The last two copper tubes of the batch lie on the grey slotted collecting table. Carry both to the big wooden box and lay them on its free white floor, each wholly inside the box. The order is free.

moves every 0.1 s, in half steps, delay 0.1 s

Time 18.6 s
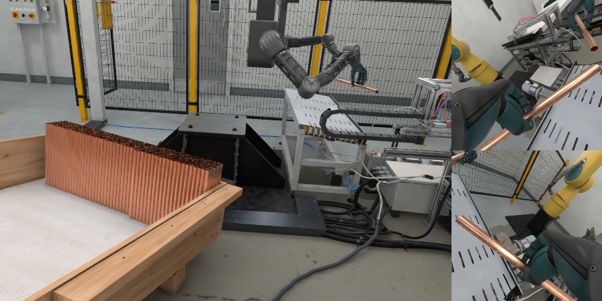C522 R699589755496600499590504543013t515531625i522560625m504559626r487558622e616587702 L703582862499600500416500554014t513468624i521439625m504438623r488440622e615549933

R474472415500478498500 Lt501481493m501502499
R479486429500482498500
R486492446502486498500
R492496467502492500500
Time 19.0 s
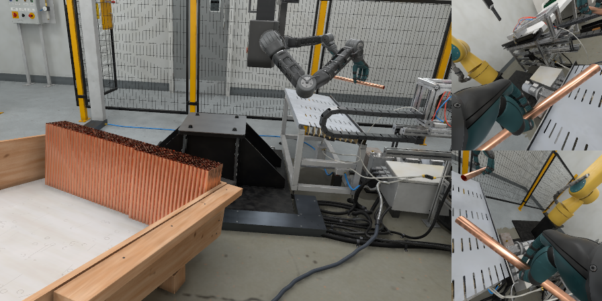C522 R693582737499600499582501557013t515531625i522560625m504559626r487558622e608584691 L703582862500600500416500554014t514468624i521439625m505438623r488440622e615549933

R497498486500496500500
R502500500
R502500502
hold
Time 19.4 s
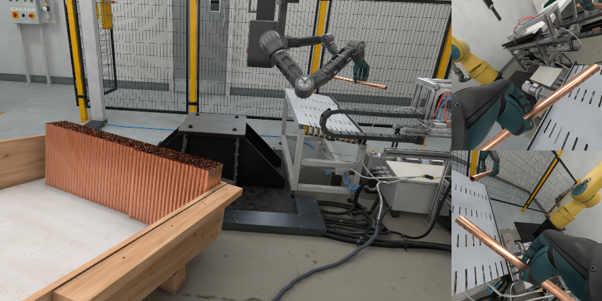C522 R692582733500600500579500561013t515531625i522560625m504559626r487558622e606584689 L703582862499600500416500554014t514468624i521439625m505438623r488440622e615549933

B500499499
B500497495
B500494490
B500491485
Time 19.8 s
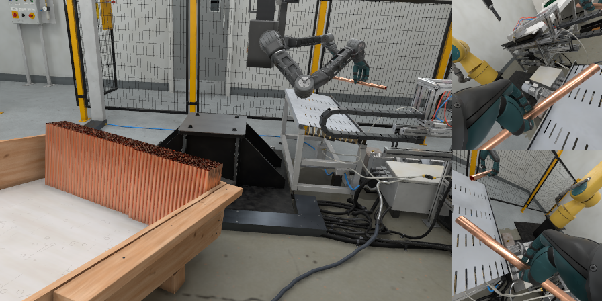C522 R692582732500600500580500560013t515531625i522560625m504559626r487558622e606584688 L703582861499600500416499555014t514468624i521439625m505438623r488440622e616549932

B500487480
B501483475
B501480471
Rt499524491m501493497 B501477467
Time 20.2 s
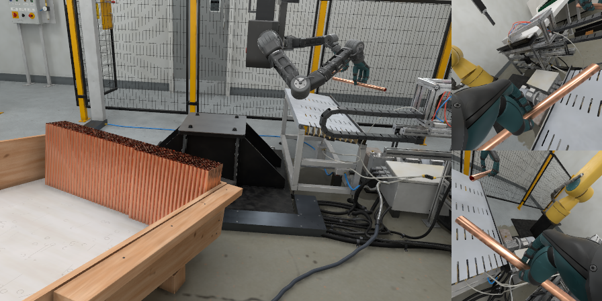C522 R687582719500600500583500556013t515531625i522560625m504559626r487558622e599584680 L706582847499600500420499559014t514468624i521439625m505438623r488440622e623549923

B503474462
B504470457
B505465453
B507462450
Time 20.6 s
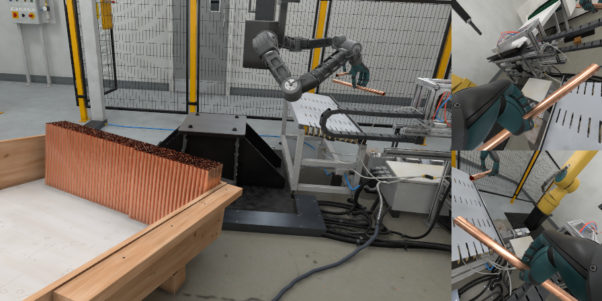C522 R676582694500600500589500546013t514531625i522560625m505559626r487559622e584584665 L710582819499600500427499568014t514468624i521439625m505438623r488440622e636549904

B509458447
B512455443
B516452439
B519449436
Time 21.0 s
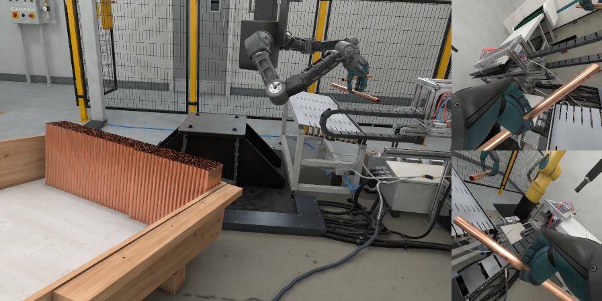C522 R658582657500600500595500531013t514531625i522560625m505559626r487559622e563584644 L711582775499600500439499579014t514468624i521439625m505438623r488440622e653549871

B522446434
B527444432
B531443430
B535442428
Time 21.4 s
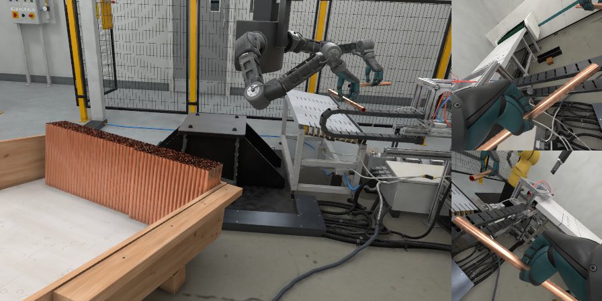C522 R632582614500600500599500511013t514531625i522559625m505559626r487559622e536584620 L708582719499600500456499590014t514468624i521439625m505438623r488440622e670549824

B540442427
R500498498500500502500 B544443426
R500498498 B548445425
B552447424
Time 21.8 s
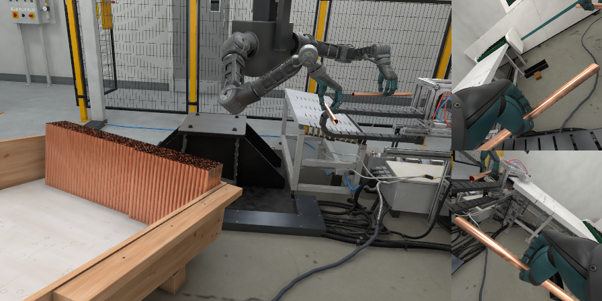C522 R600582569499600500599501489013t514531625i522559625m505559626r487559622e507584596 L697582654500600501477499597014t514468624i521439625m505438623r488440622e683549766

B555450424
B557454424
B559458424
B561462425
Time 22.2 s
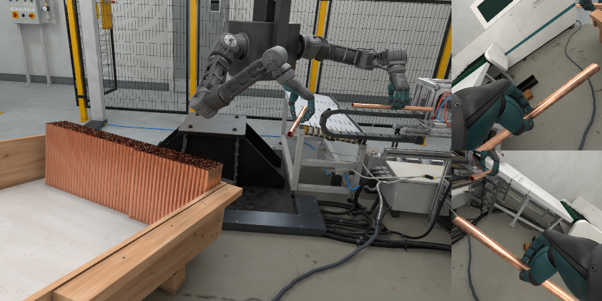C522 R563582529499600500594501466013t514531625i522559625m505559626r487559622e480583577 L677582590500600501500499600014t514468624i521439625m505438623r488440622e690549702

B561466427
B560471429
B559476430
B558480432
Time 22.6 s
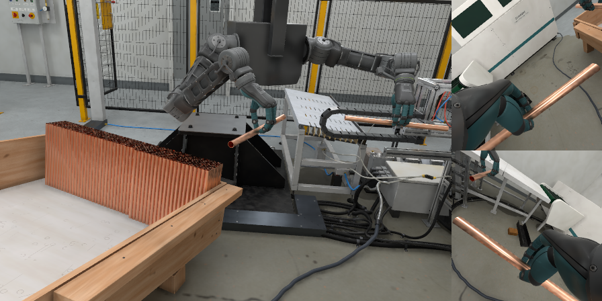C522 R527582499500600501584501446013t514531625i522559625m505559626r487559622e457583565 L652582533500600501523499597014t514468624i521439625m505438623r488440622e689549639

Rt501524492r501496498 B556484434
Lt501481494m500501500r501506497 B553487437
B549491440
B545494443
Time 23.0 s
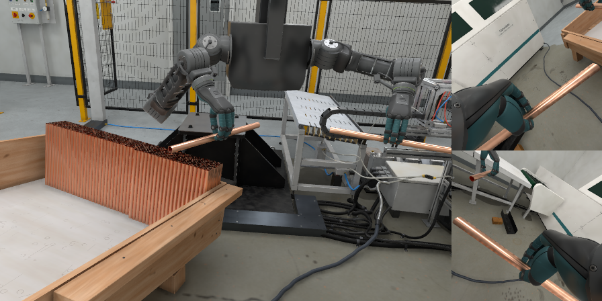C522 R496582481500600501571501430014t514531625i522559625m505559626r488559621e440583559 L625582488500600501542499591014t514468624i521439625m505438623r488440622e683549585

Rr500498499 B541496446
Lr500504498 B538499450
B534500454
B530500459
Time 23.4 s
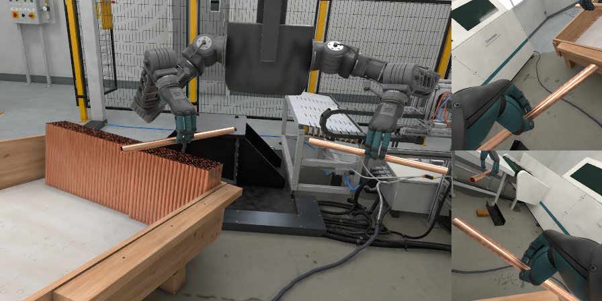C522 R471582473500600501559501419014t514531625i522559625m505559626r488559621e430583559 L600582458500600501557499582014t514468624i521439625m505438623r488441621e673549544

B526502463
B522503467
B519502471
B516502476
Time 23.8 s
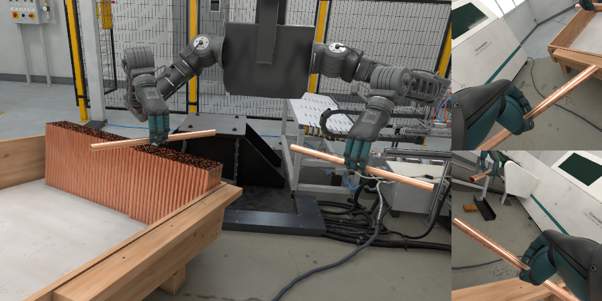C522 R456582470500600501549501413014t514531625i522559625m505559626r488559621e424583561 L582582441500600501566499575014t514468624i521439625m505438623r488440621e665549518

B511502481
B504501486
B500500490
hold
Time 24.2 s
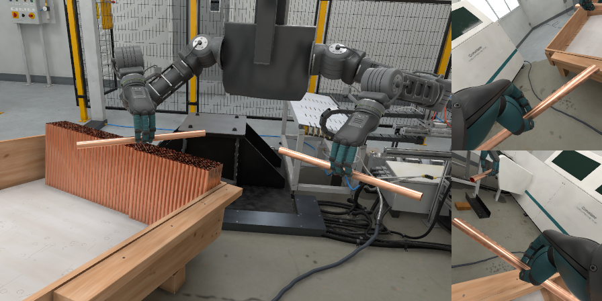C522 R448581470500600501543501410014t514531625i522559625m505559626r488559621e422583563 L572582433500600500570500571014t514468624i521439625m505438623r488440621e660549505

hold
hold
hold
hold
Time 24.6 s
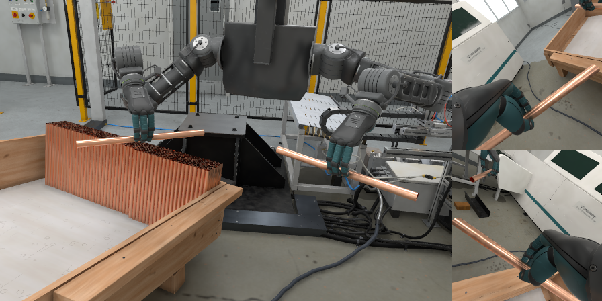C522 R447582472500600501543501410014t514531625i522559625m505559626r488559621e422583565 L571582434500600500571500571014t514468624i521439625m505438623r488440621e659549505

hold
Rt502524491
hold
Lr500503499
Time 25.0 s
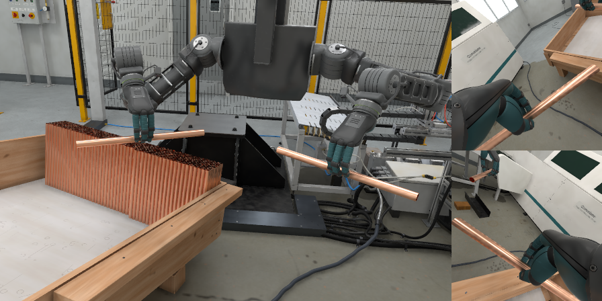C522 R447582472500600501543501410014t514531625i522559625m505559626r488559621e422583565 L571582434500600501571500571014t514468624i521439625m505438623r488440621e659549505

hold
hold
R500504500 L500504500
R500516500e500516500 L500516500e500518500
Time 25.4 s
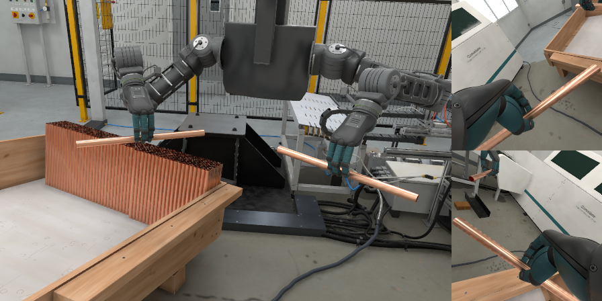C522 R447582472500600501543501410013t514531625i522559625m505559626r488559621e422583565 L571582434500600501571500571014t514468624i522439625m505438624r488440621e659549505

R500532500e500534498 L500532500e500534500
R500544500e500544500 L500544500e500544500
R500550500e501546504 L500550500e500544502
R500548500e501544504 L500548500e500542500
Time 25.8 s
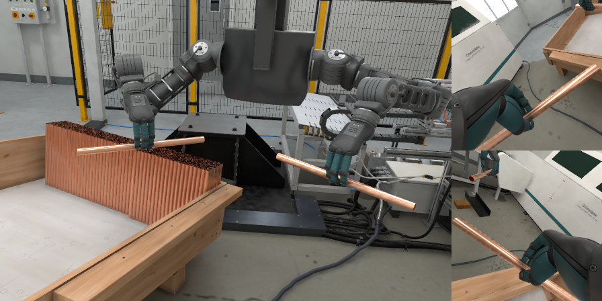C522 R447589472500600501543501410013t514531625i522559625m505559626r488559621e422590565 L571589434500600501571500571014t514468624i522439625m505438624r488440621e659555505

R500540500e500540500 L500540500e500540500
R500538498e500540500 L500538498e500540500
R500538498e500540498 L500538498e500540500
R500540500e500542500 L500540500e500542500
